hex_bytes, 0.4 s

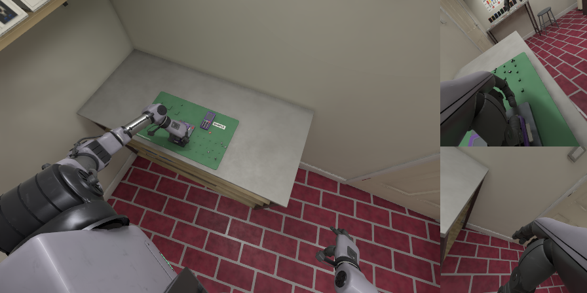R 415 759 -89, 0 100 0, 70 0 71, 96, tips 15 -12 123, 26 105 124, 5 106 125, -16 106 122, -40 102 103. L -210 861 389, 3 100 -6, -97 5 25, 6, tips 16 -32 107, 22 -62 110, 5 -43 74, -11 -40 66, -27 -37 60. Base. Head 45 68. Camera 889, 0 92 38, 100 0 0

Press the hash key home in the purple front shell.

8008008008008008000008008008008008008008008008008008008008008008008397126B97F780B744FFE81479F7CF80185F7D88008007DE8007F97DF8037FF7DF800800800800800
